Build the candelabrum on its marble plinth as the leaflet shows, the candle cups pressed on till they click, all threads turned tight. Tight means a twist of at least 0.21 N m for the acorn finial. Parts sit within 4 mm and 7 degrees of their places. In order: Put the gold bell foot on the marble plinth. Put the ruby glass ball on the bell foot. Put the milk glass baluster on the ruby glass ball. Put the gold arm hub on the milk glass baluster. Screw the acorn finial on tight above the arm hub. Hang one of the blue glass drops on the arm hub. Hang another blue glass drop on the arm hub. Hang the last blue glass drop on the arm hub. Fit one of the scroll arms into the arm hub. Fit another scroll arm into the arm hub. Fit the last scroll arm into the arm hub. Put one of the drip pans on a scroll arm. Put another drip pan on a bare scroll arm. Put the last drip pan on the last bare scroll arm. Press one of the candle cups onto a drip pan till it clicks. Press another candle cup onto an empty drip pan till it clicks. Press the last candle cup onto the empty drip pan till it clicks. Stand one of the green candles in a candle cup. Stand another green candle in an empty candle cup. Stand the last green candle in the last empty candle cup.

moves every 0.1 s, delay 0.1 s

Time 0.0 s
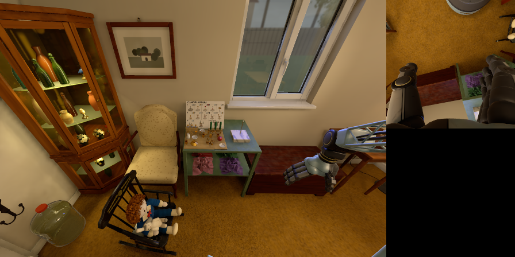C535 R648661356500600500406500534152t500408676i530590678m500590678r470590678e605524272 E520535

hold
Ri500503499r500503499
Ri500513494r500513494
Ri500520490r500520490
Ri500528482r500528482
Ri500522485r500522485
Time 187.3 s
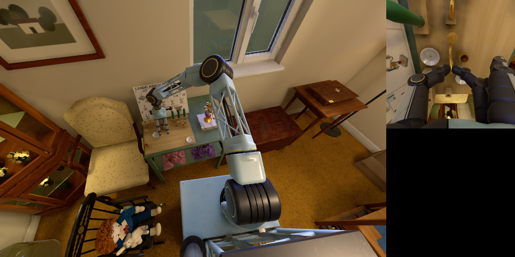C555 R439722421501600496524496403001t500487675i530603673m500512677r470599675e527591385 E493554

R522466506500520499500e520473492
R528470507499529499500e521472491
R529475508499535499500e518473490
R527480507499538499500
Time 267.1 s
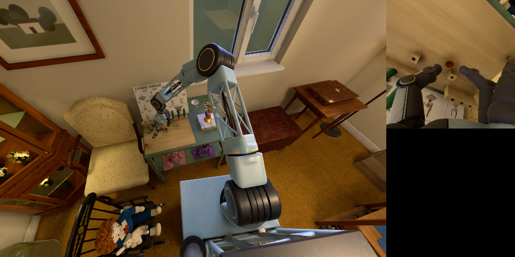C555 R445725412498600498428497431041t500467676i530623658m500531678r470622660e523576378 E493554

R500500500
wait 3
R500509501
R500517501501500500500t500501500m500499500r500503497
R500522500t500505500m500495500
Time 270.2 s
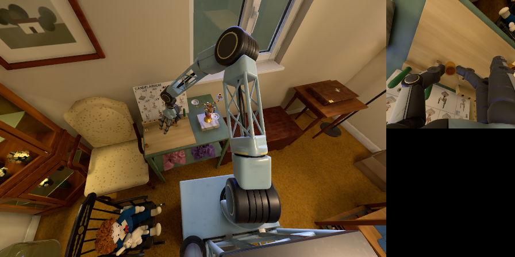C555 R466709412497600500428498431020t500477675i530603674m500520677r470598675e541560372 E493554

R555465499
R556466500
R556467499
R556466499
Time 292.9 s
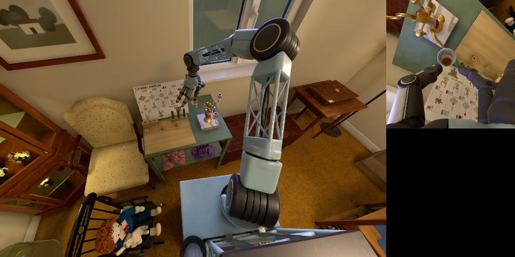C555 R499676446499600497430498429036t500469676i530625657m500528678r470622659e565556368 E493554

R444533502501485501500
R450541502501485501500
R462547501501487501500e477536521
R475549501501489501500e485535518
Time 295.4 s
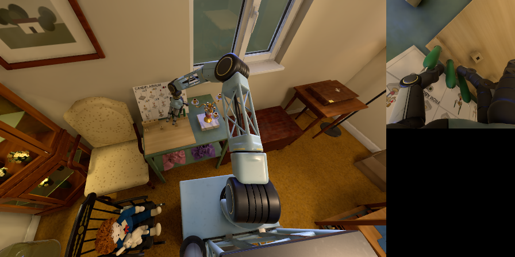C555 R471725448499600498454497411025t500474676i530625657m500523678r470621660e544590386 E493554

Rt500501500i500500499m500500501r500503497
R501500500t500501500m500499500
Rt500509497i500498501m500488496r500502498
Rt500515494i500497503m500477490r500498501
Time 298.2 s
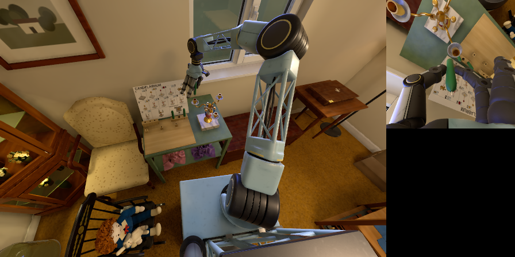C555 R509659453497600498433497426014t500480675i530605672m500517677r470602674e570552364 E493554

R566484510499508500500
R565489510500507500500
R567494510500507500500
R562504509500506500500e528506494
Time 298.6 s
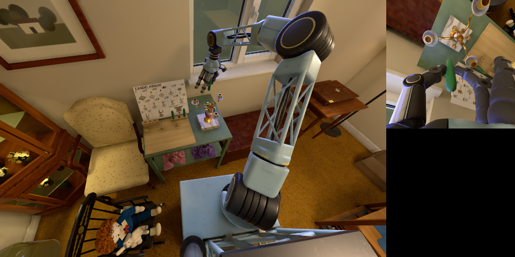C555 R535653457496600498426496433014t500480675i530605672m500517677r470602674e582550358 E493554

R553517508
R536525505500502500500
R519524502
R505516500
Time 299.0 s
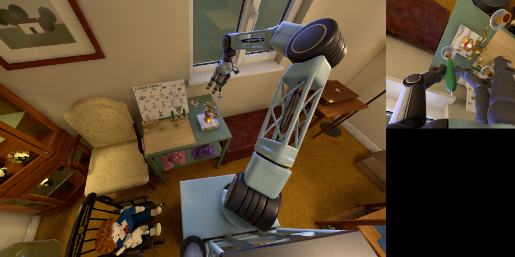C555 R554660459495600498422495437014t500480675i530605672m500517677r470602674e592553356 E493554

R500510500
hold
R500501500
hold
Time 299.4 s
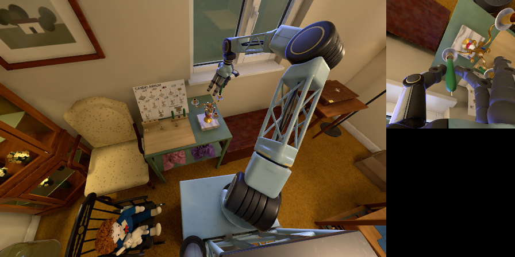C555 R555664459496600498422496437014t500480675i530605672m500517677r470602674e593555357 E493554

R500500500
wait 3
R501501499499500500500
R502502498
R502504498
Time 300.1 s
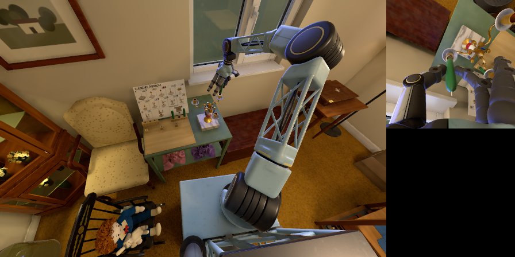C555 R555664459496600498422495438014t500480675i530605672m500517677r470602674e593555358 E493554

R501504499
R500505500
R500505500
R500505499
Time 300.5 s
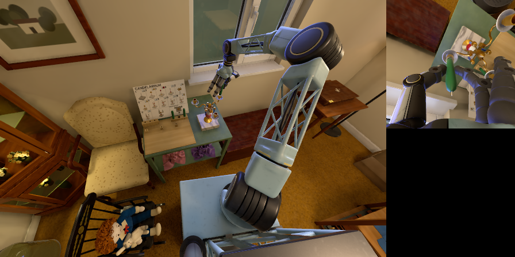C555 R555666459496600497422495437014t500480675i530605672m500517677r470602674e593556358 E493554

R500503499
R499504500
R499505500
hold
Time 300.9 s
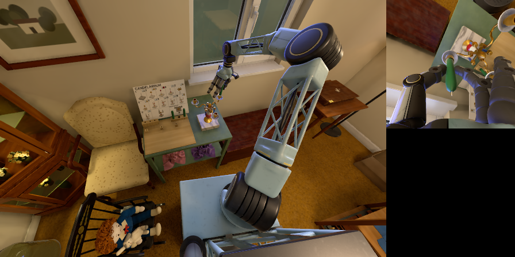C555 R555668459496600498422495437014t500480675i530605672m500517677r470602674e593556358 E493554

R500501500
hold
hold
R500504500
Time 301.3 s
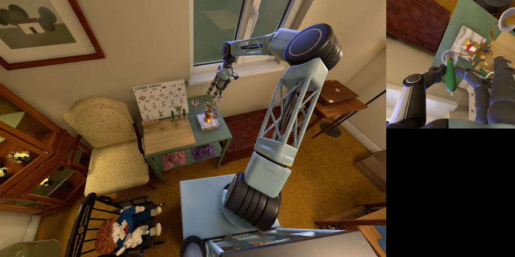C555 R555668459496600498422495437014t500480675i530605672m500517677r470602674e593557359 E493554

R500509499
R500512499
R500511500
R500506500
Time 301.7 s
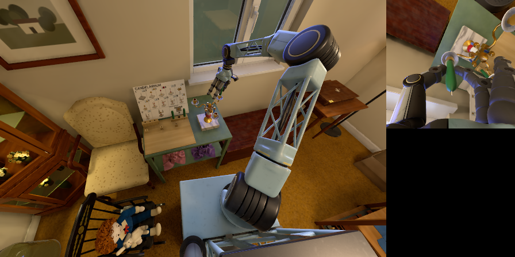C555 R555672459496600498422495437014t500480675i530605672m500517677r470602674e593558359 E493554

hold
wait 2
Rt500509497m500487495r500503498
Rt500499500m500499500r500501500
Rm500501500
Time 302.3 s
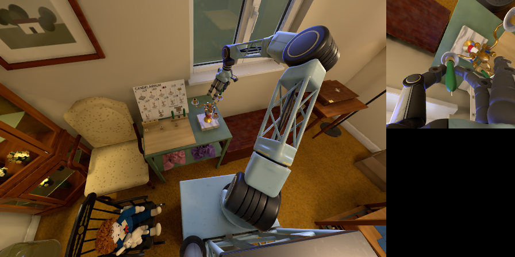C555 R555673459496600498422495437014t500480675i530605672m500518677r470602674e594558360 E493554

Rt500499500r500501499
hold
Rt500499500i500501499m500501500
Rt500496500i500504498m500504500r500502499
Rr500501500
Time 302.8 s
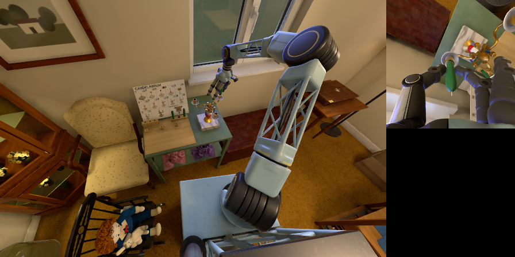C555 R555673459496600498422495437018t500478675i530605672m500520677r470602674e594558360 E493554

Ri500504498r500502499
Ri500507495r500510493
Ri500508494r500515489
Rt500499501i500510492m500501501r500514489
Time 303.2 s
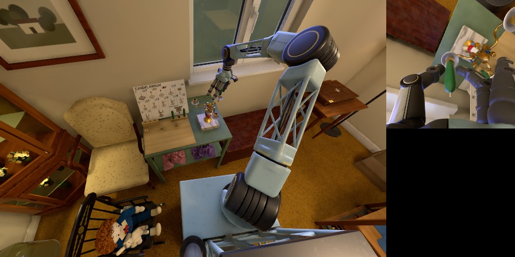C555 R555673459496600498422495437025t500475675i530611669m500523677r470605672e594558360 E493554

Rr500512491
Ri500509493r500508493
Ri500509492
R500498500t500498500i500505496m500502500r500503497
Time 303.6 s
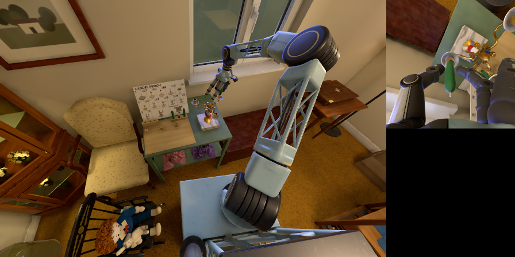C555 R555673459496600498422495437027t500474676i530618663m500524678r470622660e594558360 E493554

R500488500t500496500i500504497m500504500
R500476500
R499466500
R499463500
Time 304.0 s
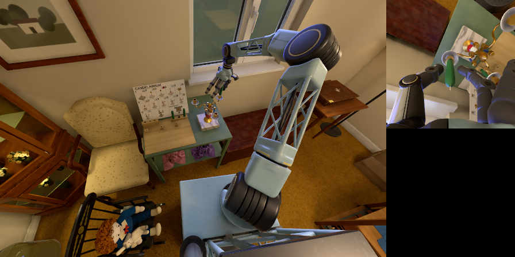C555 R555668459496600498422495437033t500471676i530624658m500527678r470624657e593556359 E493554

R496461500e497489491
R490463498e494489493
R469475495e485490498
R448491492e476492504
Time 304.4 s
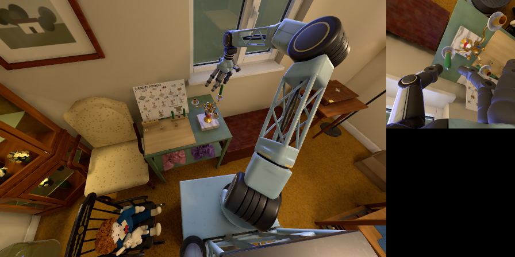C555 R553653458496600498422495437035t500470676i530623658m500528678r470624657e591551355 E493555

R435510490499499499500i500502498e472498511
R435520490500499499500e472502514
R436527490
R437530490500499500500
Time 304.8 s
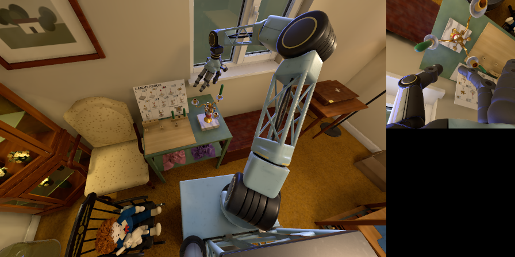C555 R531654455497600497423496437035t500470676i530623658m500528678r470624657e581550358 E493554

R437532490
R439533491501499500500
R440534491501499500500
R440534490
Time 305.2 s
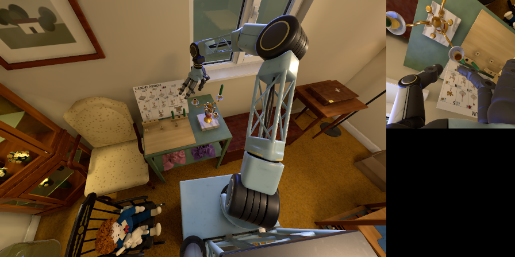C555 R506667451497600497423496436035t500470676i530623659m500528678r470624657e568554365 E493554

R440536490501499500500e467521519
R441537491e466523518
R443538491501499500500
R445540491
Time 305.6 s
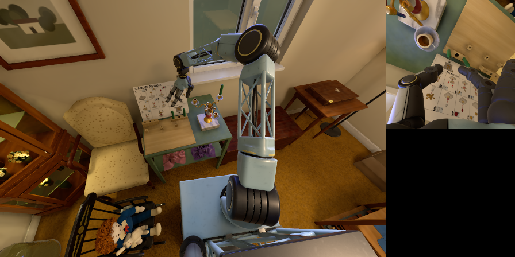C555 R481682448498600498424497435035t500470676i530623659m500528678r470624657e554562373 E493554

R451541492
R460540494501499501500
R475532496
R488523498
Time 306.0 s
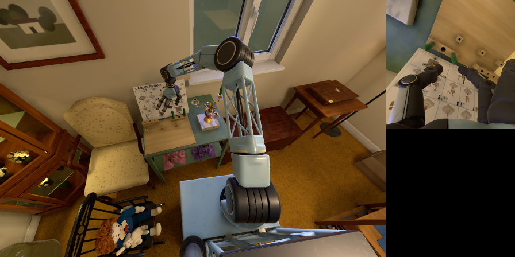C555 R462698445498600498424497435035t500470676i530623659m500528678r470624657e539573379 E493554

R497512500
R501507500
hold
hold
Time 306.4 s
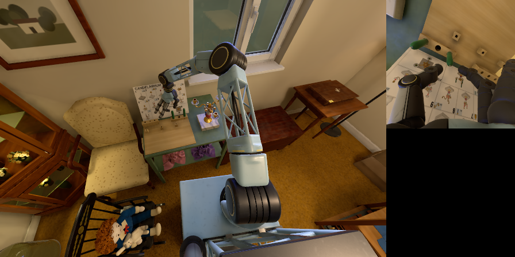C555 R458705444498600499425497434035t500470676i530623659m500528678r470624657e536577381 E493554

hold
hold
hold
R500510501
R500520501
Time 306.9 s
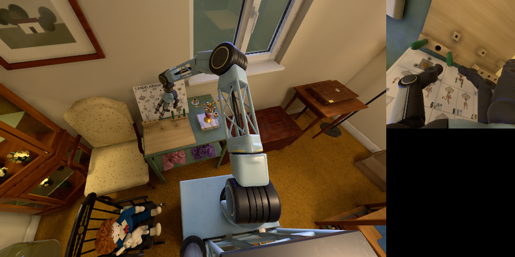C555 R458705444497600499425497434035t500470676i530623659m500528678r470624657e536577381 E493554

R500528500
R500527500500501499500
R500527499
R500527500500500500500t500502500i500502498m500498500e498519507
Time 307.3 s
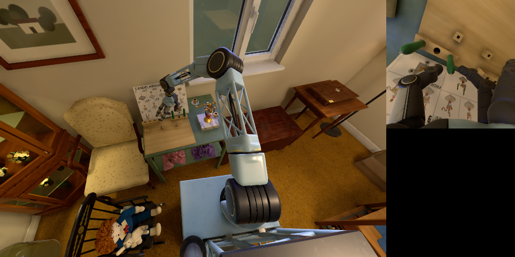C555 R458715445498600499424498435035t500470676i530623659m500528678r470624657e534582383 E493554

R501526500t500506500m500494500
R501520500t500509500m500491500
R500512499t500505500m500494500
Rt500505500m500494500
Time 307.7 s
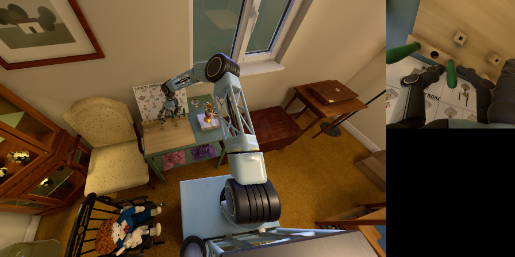C555 R458725444498600498424497435023t500475676i530622659m500522678r470624657e533589385 E493554

Rt500502499m500496499
Rt500507498i500500499m500490496r500496504
Rt500501499i500503497m500498499r500500501
Rt500508498i500501499m500488496r500497503
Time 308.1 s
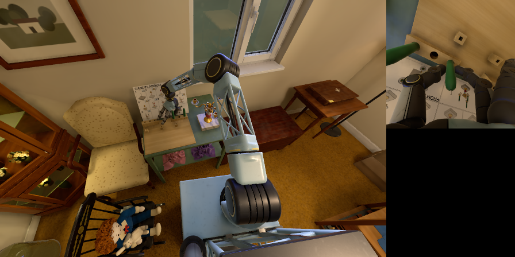C555 R458725445498600498424498435016t500478676i530620661m500518677r470623658e533589385 E493554

Rt500515494i500499501m500478491r500494505
Rt500519492i500495504m500472487r500491507
Ri500493505r500492506
Ri500492506r500495504
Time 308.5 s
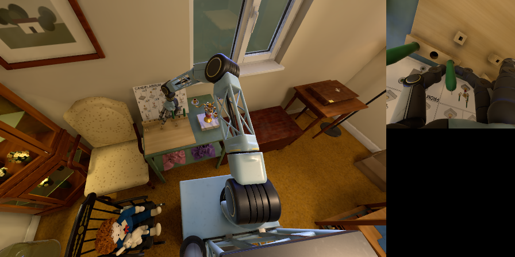C555 R458725445498600498424498435013t500480675i530617664m500516677r470613667e533589385 E493554

Ri500492505r500498501
Ri500492505
Rr500499500
R500496500i500494504r500495503
